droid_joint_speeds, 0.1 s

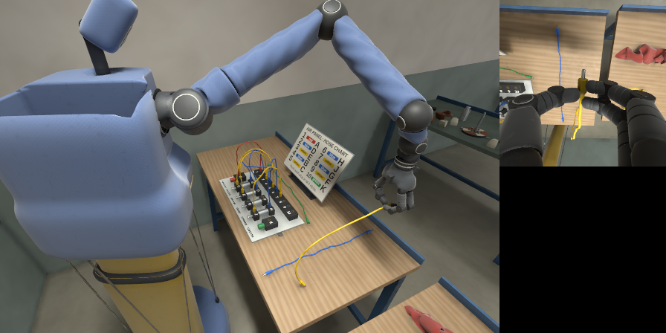R joints -37 126 -107 104 55 20 -99, -72 -929 1200, -1 1 -100, -94 -34 0, 4, tips 0 -16 159, 15 13 160, -15 9 161. Torso joints 924. Base. Camera -722 -425 1847, 82 -1 -57, -3 -100 -2

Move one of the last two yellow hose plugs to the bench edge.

[0.01, -0.25, 0.36, -0.50, -0.27, 0.10, 0.25, 1.00, 0.000, 0.000, 0.000, 0.000, 0.000, 0.000, 0.000, 0.000, 0.000, -0.001, 0.000, 0.000, 0.00]
